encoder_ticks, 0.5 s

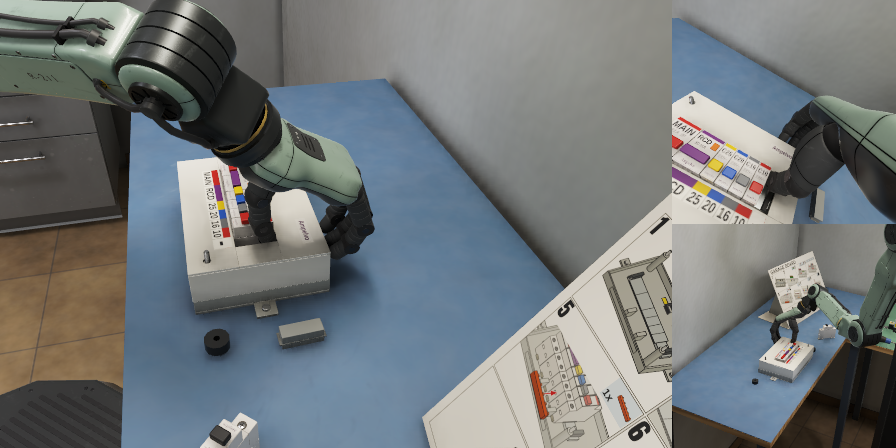R joints 87 10 87 30 -78 -40, 225 -482 65, 9 18 -98, 71 -70 -6, 52, tips 20 18 148, 27 90 150, 5 89 150, -16 88 145. Torso joints 820. Base. Camera -196 -732 451, 71 35 -61, 46 -89 3
3039,2160,3038,2386,1161,1596,52,20,18,148,27,90,150,5,89,150,-16,88,145,820,0,0,2048

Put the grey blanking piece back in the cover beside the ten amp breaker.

3038,2163,3095,2381,1109,1627,66,19,13,149,27,98,150,5,98,150,-16,98,146,820,0,0,2048
